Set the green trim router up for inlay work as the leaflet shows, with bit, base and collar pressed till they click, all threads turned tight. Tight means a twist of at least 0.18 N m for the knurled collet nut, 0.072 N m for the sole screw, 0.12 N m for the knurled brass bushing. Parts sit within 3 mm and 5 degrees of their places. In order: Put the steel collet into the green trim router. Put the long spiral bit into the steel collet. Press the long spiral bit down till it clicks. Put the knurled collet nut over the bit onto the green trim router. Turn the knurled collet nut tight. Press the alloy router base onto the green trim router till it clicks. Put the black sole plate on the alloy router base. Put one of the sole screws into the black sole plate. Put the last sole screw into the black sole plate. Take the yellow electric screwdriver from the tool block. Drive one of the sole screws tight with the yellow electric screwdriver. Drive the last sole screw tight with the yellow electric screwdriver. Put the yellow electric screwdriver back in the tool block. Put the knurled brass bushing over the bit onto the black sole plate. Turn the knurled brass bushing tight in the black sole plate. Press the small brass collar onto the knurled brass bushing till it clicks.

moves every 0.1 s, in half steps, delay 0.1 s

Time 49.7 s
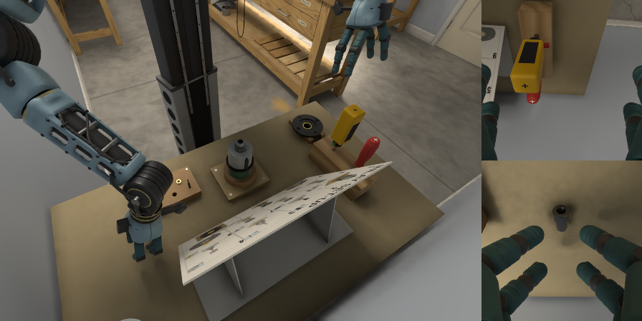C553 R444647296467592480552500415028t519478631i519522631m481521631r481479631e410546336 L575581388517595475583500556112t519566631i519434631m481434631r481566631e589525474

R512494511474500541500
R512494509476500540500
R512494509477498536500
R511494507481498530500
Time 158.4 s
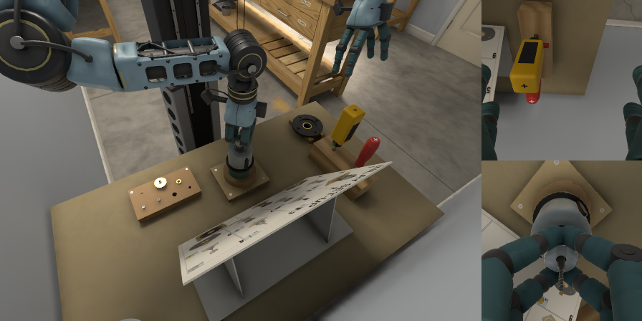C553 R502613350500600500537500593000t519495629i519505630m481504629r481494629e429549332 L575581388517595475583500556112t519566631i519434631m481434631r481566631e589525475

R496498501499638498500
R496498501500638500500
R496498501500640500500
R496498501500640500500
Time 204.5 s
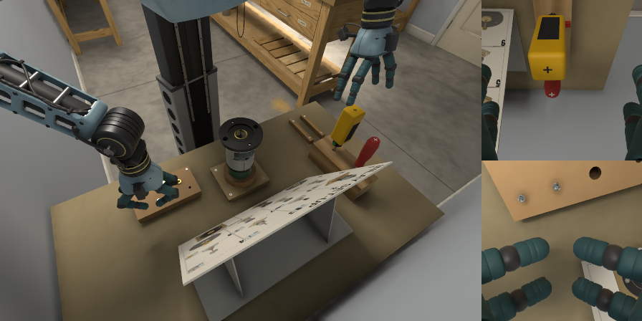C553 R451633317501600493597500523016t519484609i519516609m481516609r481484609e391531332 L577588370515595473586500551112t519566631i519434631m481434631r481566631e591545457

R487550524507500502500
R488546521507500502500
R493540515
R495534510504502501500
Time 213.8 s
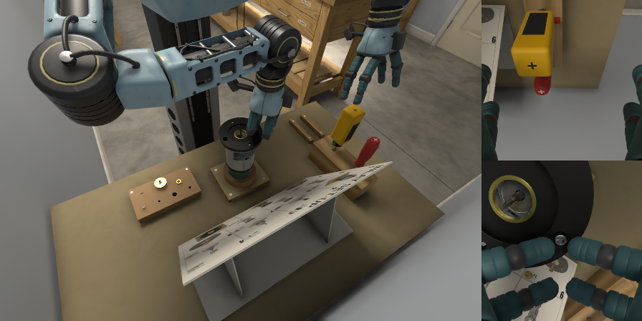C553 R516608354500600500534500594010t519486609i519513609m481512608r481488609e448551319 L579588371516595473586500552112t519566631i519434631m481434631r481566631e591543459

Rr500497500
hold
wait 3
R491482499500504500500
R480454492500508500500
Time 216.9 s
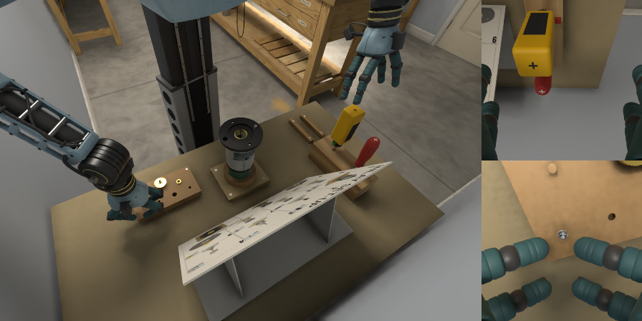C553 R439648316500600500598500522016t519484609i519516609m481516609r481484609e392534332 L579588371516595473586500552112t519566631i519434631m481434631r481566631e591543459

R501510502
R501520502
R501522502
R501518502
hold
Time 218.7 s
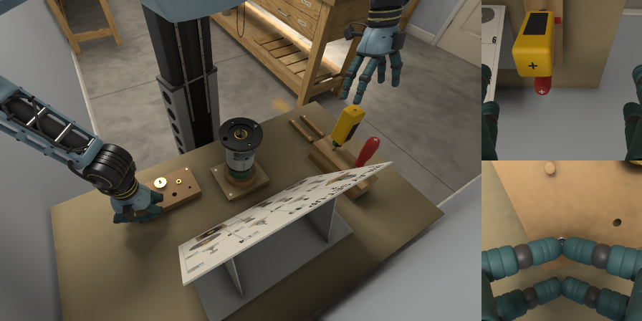C553 R439651316500600500598500522000t519493609i519508609m481506609r481493609e393537331 L579588371516595473586500552112t519566631i519434631m481434631r481566631e591543459

hold
Rm500496497r500504497
hold
Ri500494496
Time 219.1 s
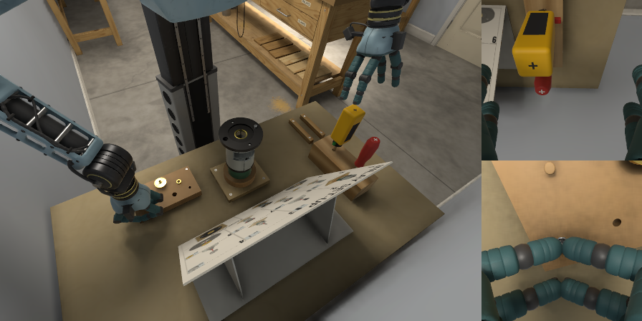C553 R439651316500600500598500522000t519493609i519508609m481505608r481493608e393537331 L579588371516595473586500552112t519566631i519434631m481434631r481566631e591543459

hold
hold
R501480504498498501500
R508456506498494501500
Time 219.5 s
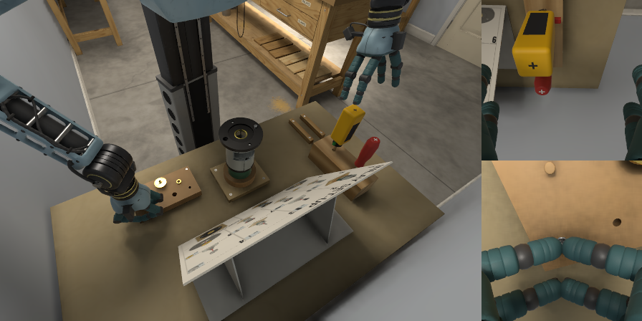C553 R439651316500600500598500522000t519493609i519508609m481505608r481494608e393537331 L579588371516595473586500552112t519566631i519434631m481434631r481566631e591543459

R528426513500484500500
R549406525500476500500
R569394535500468500500
R582392541500466500500
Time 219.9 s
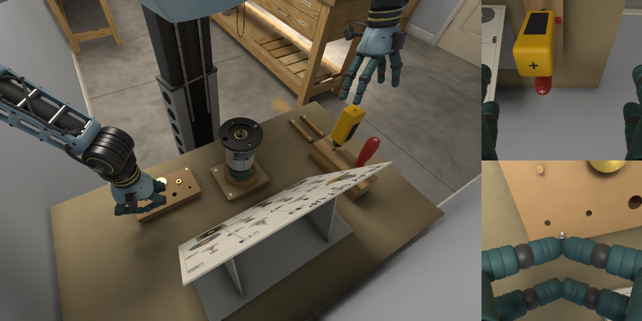C553 R444639318500600500595500531000t519493609i519508609m481505608r481494608e391532333 L579588371516595473586500552112t519566631i519434631m481434631r481566631e591543459

R590394545500464500500
R592396546500464500500
R597398547500464500500
R599402548502462499500
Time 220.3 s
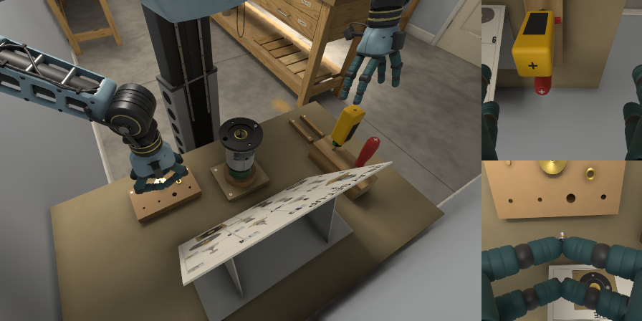C553 R459622325500600499587500550000t519493609i519508609m481505608r481494608e391530332 L579588371516595473586500552112t519566631i519434631m481434631r481566631e591543459

R602406549500462500500e561528455
R605410550500464500500e582534450
R610414553500464500500e602534445
R612426554501464502500e619536446
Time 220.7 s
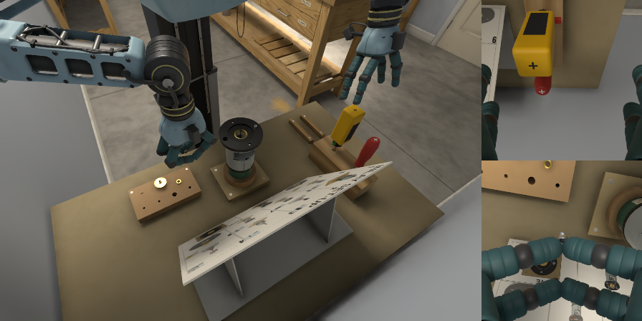C553 R476606333500600499575500567000t519493609i519508609m481505608r481494608e400535326 L579588371516595473586500552112t519566631i519434631m481434631r481566631e591543459

R610456555503464501500
R601490552502466499500
R570526537502474499500
R537544521499484498500
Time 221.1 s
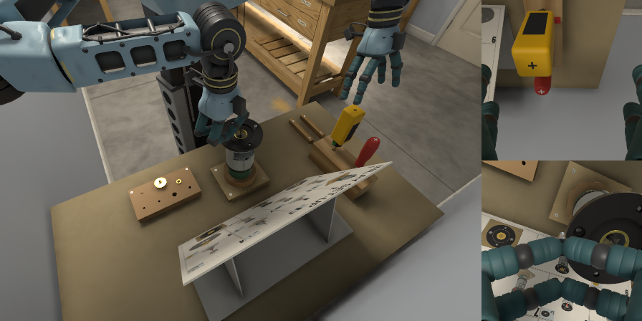C553 R494600341499600500559500580000t519493609i519508609m481505608r481494608e420541318 L579588371516595473585500552112t519566631i519434631m481434631r481566631e591543459

R510540509
R499522503
hold
hold
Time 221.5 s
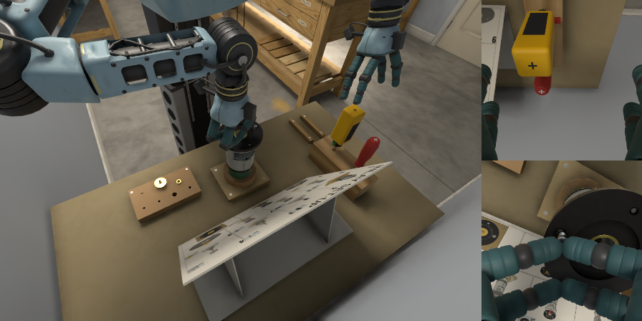C553 R497606343500600500556500583000t519493609i519508609m481505608r481494608e425545318 L579588371516595473586500552112t519566631i519434631m481434631r481566631e591543459

hold
hold
R500500500
R502502499
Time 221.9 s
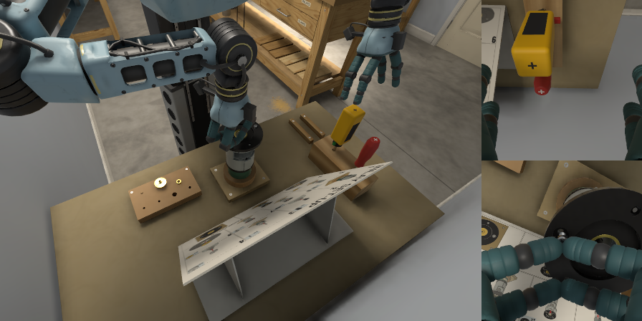C553 R497606343500600500556500583000t519493609i519508609m481505608r481494608e425545318 L579588371516595473586500552112t519566631i519434631m481434631r481566631e591543459

R502506499
R500508500
R500508500
R501506502
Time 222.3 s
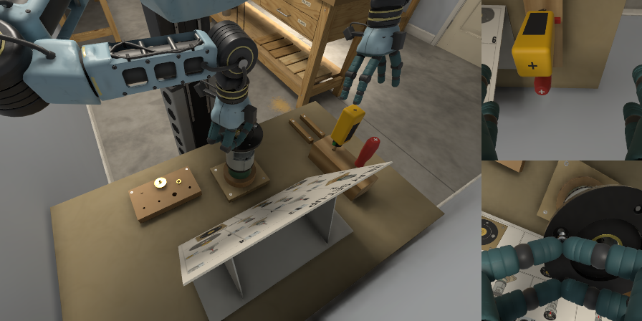C553 R498607342500600500556500583000t519493609i519508609m481505608r481494608e425546318 L579588371516595473586500552112t519566631i519434631m481434631r481566631e591543459

R499504503
R498500501
R496500501
hold
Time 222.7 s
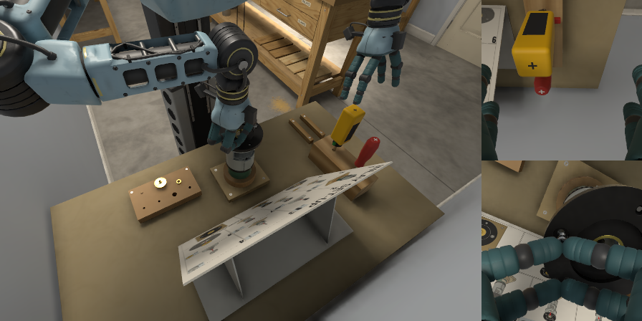C553 R498607342500600500556500583000t519493609i519508609m481505608r481494608e426546318 L579588371516595473586500552112t519566631i519434631m481434631r481566631e591543459

hold
hold
hold
R496494501
R496488501
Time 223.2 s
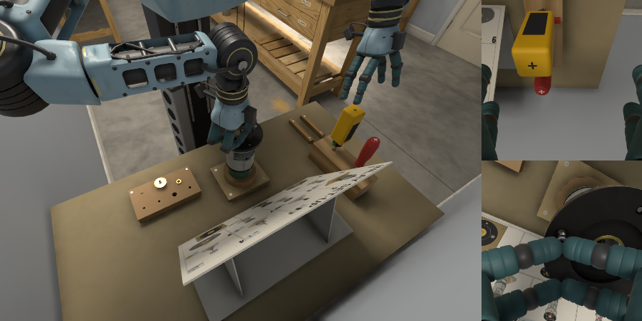C553 R498607342500600500556500583000t519493610i519508609m481505608r481494608e425546318 L579588371516595473586500552112t519566631i519434631m481434631r481566631e591543459

R498488501
hold
hold
hold
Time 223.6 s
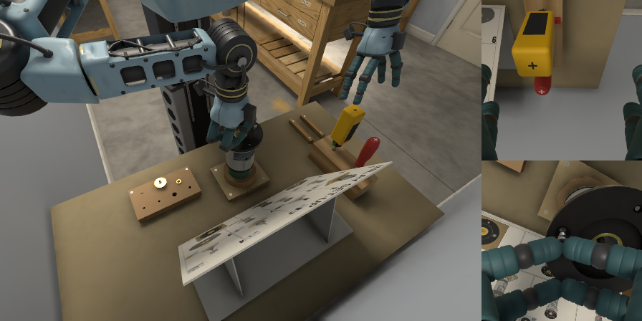C553 R497606342500600500556500583000t519493610i519508609m481505608r481494608e425545318 L579588371516595473586500552112t519566631i519434631m481434631r481566631e591543459

hold
R499500503
R499502504
R499506504
R499508504
R499508503
hold
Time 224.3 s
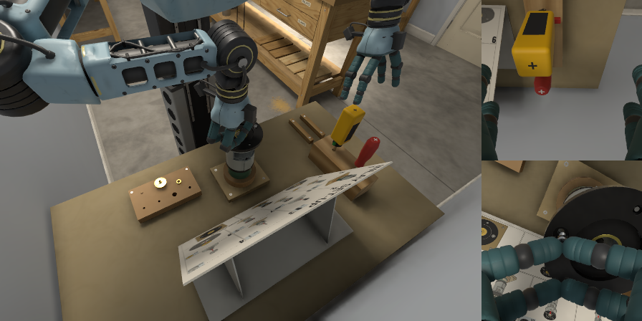C553 R498606342500600500556500583000t519493610i519508609m481505608r481494608e425546318 L579588371516595473586500552112t519566631i519434631m481434631r481566631e591543459

R498504501
hold
R498506501
R498500501
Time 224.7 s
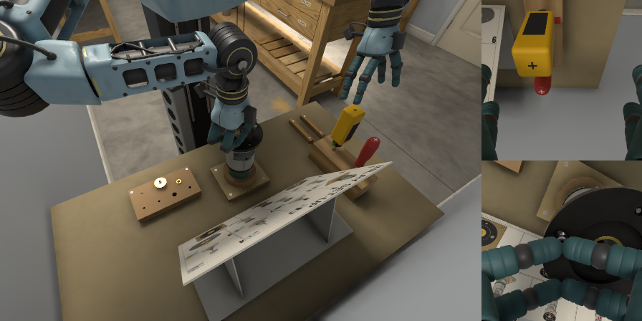C553 R497607342500600500556500583000t519493610i519508609m481505608r481494608e425546318 L579588371516595473586500552112t519566631i519434631m481434631r481566631e591543459

hold
hold
hold
hold
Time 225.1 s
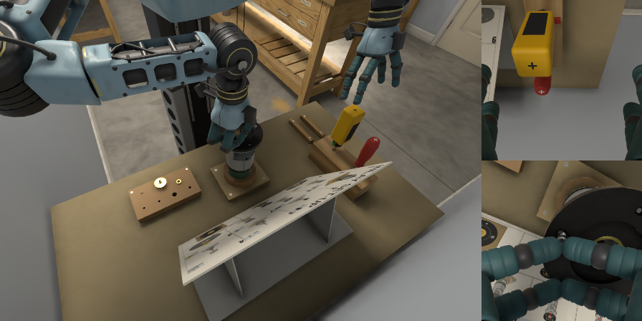C553 R497607342500600500556500583000t519493610i519508609m481505608r481494608e425546318 L579588371516595473586500552112t519566631i519434631m481434631r481566631e591543459

hold
R496494501
R496488501
hold
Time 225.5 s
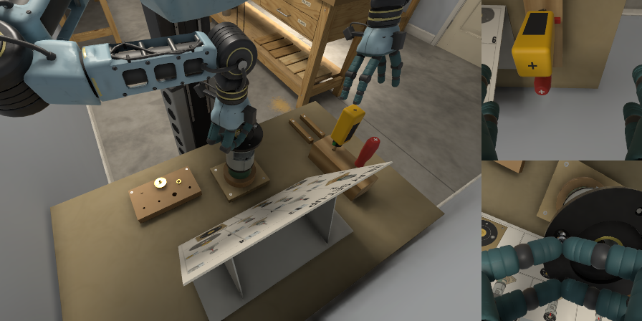C553 R497607342500600500556500583000t519493610i519508609m481505608r481494608e425546318 L579588371516595473586500552112t519566631i519434631m481434631r481566631e591543459

R499492503
hold
hold
hold
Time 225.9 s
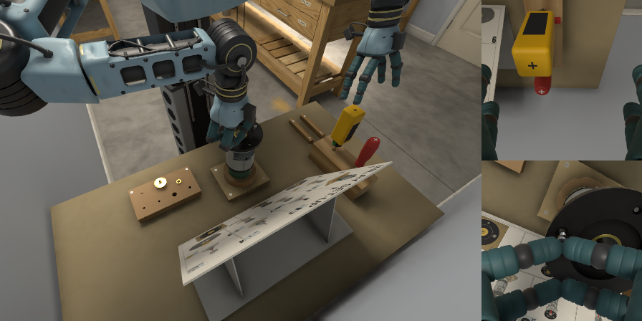C553 R497606342500600500556500583000t519493610i519508609m481505608r481494608e425546318 L579588371516595473586500552112t519566631i519434631m481434631r481566631e591543459

hold
R498500501
R498502501
R498506501
R498508501
R501508502
R501506502t500504496i500495497
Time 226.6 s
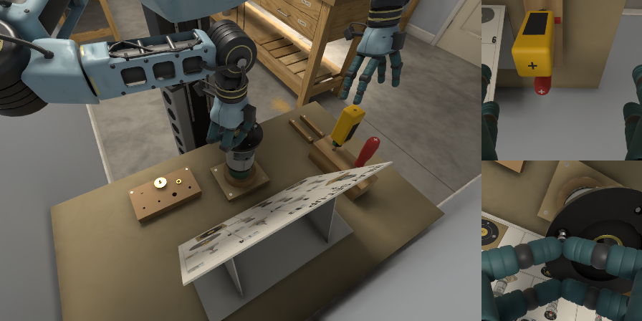C553 R497606342500600500556500583000t519493610i519508609m481505608r481494608e425546318 L579588371516595473586500552112t519566631i519434631m481434631r481566631e591543459

R498504501
R496504501
R496504501
R498506501
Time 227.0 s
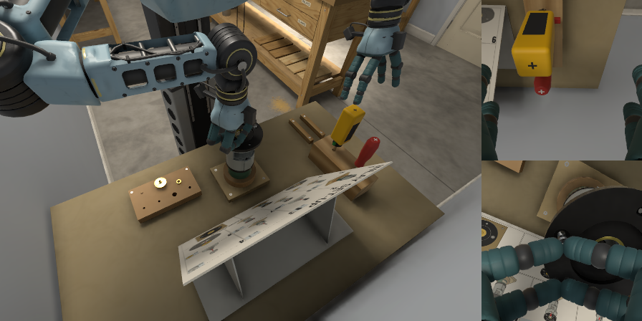C553 R497607342500600500556500583000t519494608i519509610m481505608r481494608e425546318 L579588371516595473586500552112t519566631i519434631m481434631r481566631e591543459

R498506501
Rt500503499
R498500501i500494496
R498498501t500501500
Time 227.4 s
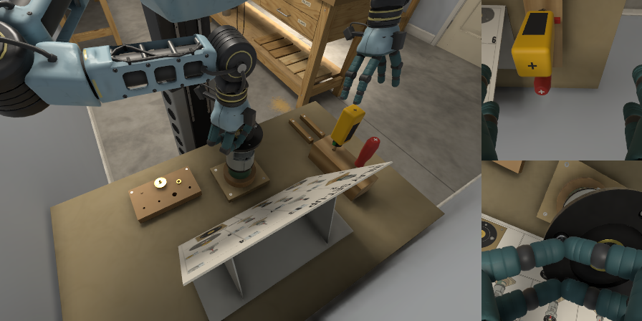C553 R497608342500600500556500583000t519495607i519508609m481505608r481494608e425547318 L579588371516595473586500552112t519566631i519434631m481434631r481566631e591543459

hold
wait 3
R498470501 L496498499503508501500t500498500i500502500m500503500r500498500
R497442497500502500500t500499500i500497497m500498498r500502498 L495500498505518502500t500488500i500512500m500512500r500488500
R486422477499510496500t500494501i500503499m500505500r500495500 L492500496510528505500
